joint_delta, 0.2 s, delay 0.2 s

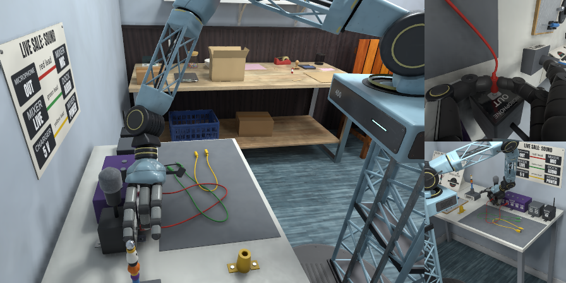R joints 28 69 33 100 16 30 -120, 676 148 37, -9 65 -75, -4 75 66, 6, tips 0 -17 157, 30 95 176, 0 12 159, -30 95 176. Torso joints 621. Base. Camera 544 669 572, -4 -88 -48, -100 2 3

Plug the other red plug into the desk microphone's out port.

R490505497474499516508494t500517489i500500500m500473481r500500500 B500500500
